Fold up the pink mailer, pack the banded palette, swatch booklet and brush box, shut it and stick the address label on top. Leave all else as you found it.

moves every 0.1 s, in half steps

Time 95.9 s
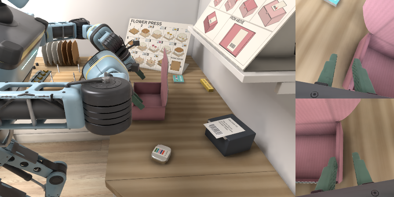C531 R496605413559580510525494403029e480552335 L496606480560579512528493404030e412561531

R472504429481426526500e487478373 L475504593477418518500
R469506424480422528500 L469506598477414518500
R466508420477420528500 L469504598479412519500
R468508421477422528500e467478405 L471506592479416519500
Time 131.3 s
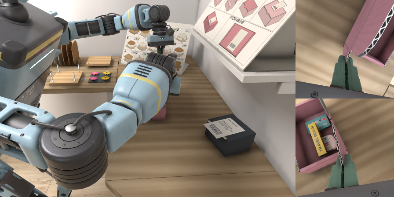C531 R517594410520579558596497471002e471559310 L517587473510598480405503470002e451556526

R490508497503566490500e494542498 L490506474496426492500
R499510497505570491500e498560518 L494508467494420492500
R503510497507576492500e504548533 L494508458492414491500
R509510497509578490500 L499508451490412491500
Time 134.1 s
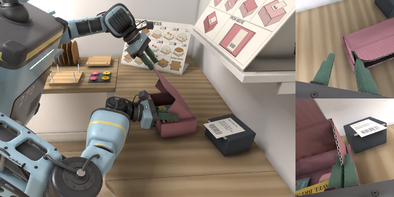C531 R528605397596521516516504401002e464587312 L509578447562579499467524409038e456549521

L529464461536570537500
L535478436537570535508
L540490414533568534500
L543504400530562531506
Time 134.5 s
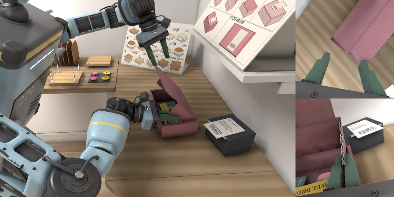C531 R529605395597520514513506401005e463588311 L516570437533595498417528452054e466540505

L546518389524550524500e552478359
L544530401517532514500
L529532442510514503500
L508506488501502496500
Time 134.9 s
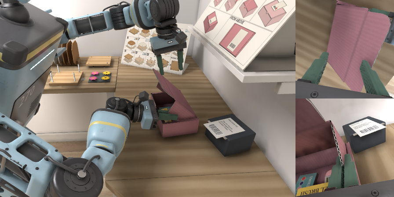C531 R528605397597521516515505401002e464588312 L523573419518598505404519481060e474537481

R497498503
L499502502
hold
hold
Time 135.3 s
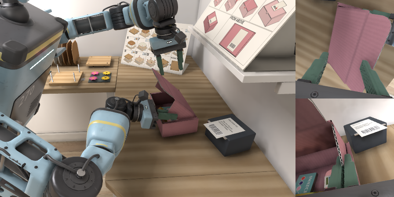C531 R528605397596521516516504401002e464587312 L523573419520598504404521480060e474537482

L503504499
hold
R501502498
hold
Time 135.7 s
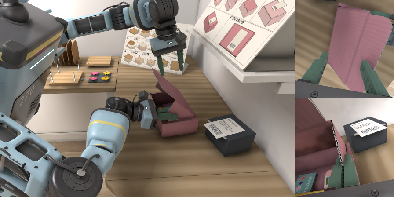C531 R528605397596521516516504401002e464587312 L523573419520598504404521480060e474537482

hold
L491522501499502502500
L484544503501504504500
L482556503499504508500
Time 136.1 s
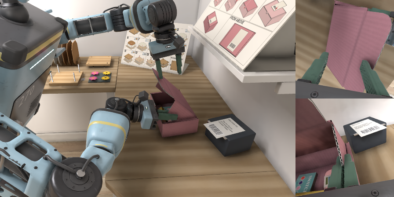C531 R528605397596521516516504401002e464587312 L521578419519598504404519482060e474540483

L484554497498502512500
L490558499498500514500
L500562500499500510490
L510556501501500498500
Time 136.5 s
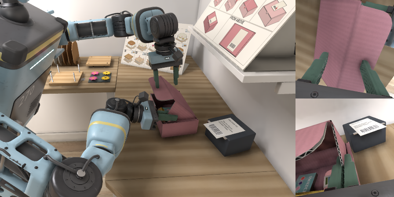C531 R528606397596521515515503401002e464588312 L519588419510599502402510482055e475547484

L520550504502500486483
L523538505505500470500e496508518
L525526506510498457487
L523516505510498451500
